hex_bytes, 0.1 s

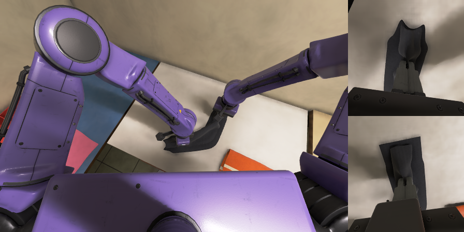R 229 637 309, 0 100 -1, 89 -1 -45, 5. L 32 637 185, 0 100 -1, -9 1 100, 4. Base. Camera 1460, 0 90 44, 100 0 0

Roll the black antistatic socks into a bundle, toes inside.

8007FE81D800800800F498017F981C800800800F99800800800
